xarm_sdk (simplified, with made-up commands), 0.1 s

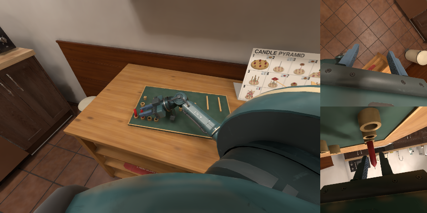R 512 -219 62, 52 74 -42, -82 58 0, 28. L 486 274 342, 11 40 -91, 96 -27 0, 70. Base. Head -34 46. Camera 96 -45 558, 57 -39 -72, -56 -83 0
right.set_servo_cartesian([511.8, -219.4, 62.2, -179.4, 65.0, -124.7])
right.set_gripper_position(215)
left.set_servo_cartesian([485.5, 273.5, 342.3, 179.8, -24.5, 74.3])
left.set_gripper_position(537)
base.move(0.0, 0.0, 0.0)
head.move(-34.3, 45.9)

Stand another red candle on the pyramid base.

right.set_servo_cartesian([514.1, -216.1, 61.2, -179.2, 64.9, -124.6])
left.set_servo_cartesian([485.2, 273.3, 343.1, 179.8, -24.5, 74.3])
base.move(-0.1, -0.1, 0.0)
